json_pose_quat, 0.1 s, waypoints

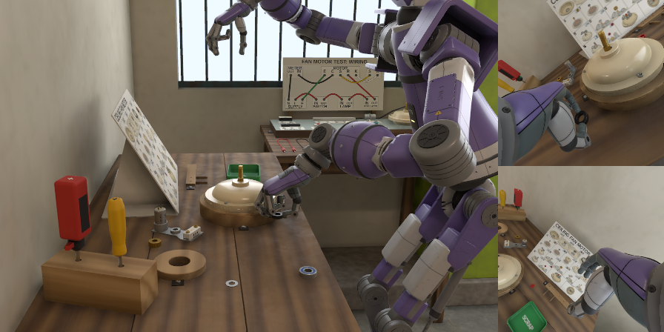R 521 -232 393, 0 0 -100, 97 26 0, 62, tips 15 8 125, 24 86 126, 6 85 125, -10 40 66. L 422 183 33, 3 1 -100, -100 0 -3, 12, tips 17 -27 107, 17 -65 108, 6 -45 62, -10 -42 56. Base. Camera 575 1310 509, -7 -95 -29, -100 7 1
{"right": {"position": [0.521, -0.232, 0.393], "rotation": [0.000, 0.609, 0.793, 0.001], "gripper": 0.062, "thumb": [0.015, 0.008, 0.125], "index": [0.024, 0.086, 0.126], "middle": [0.006, 0.085, 0.125], "ring": [-0.010, 0.040, 0.066]}, "left": {"position": [0.422, 0.183, 0.033], "rotation": [0.013, -0.705, 0.709, -0.009], "gripper": 0.012, "thumb": [0.017, -0.027, 0.107], "index": [0.017, -0.065, 0.108], "middle": [0.006, -0.045, 0.062], "ring": [-0.010, -0.042, 0.056]}, "base": [0.000, 0.000, 0.000]}

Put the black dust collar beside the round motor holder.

{"right": {"position": [0.521, -0.233, 0.393], "rotation": [-0.006, 0.609, 0.793, 0.006], "index": [0.024, 0.086, 0.125], "ring": [-0.010, 0.041, 0.065]}, "left": {"position": [0.420, 0.183, -0.003], "rotation": [0.013, -0.700, 0.714, -0.012], "gripper": 0.000, "thumb": [0.017, -0.034, 0.104], "index": [0.019, -0.057, 0.104], "ring": [-0.010, -0.043, 0.056]}}
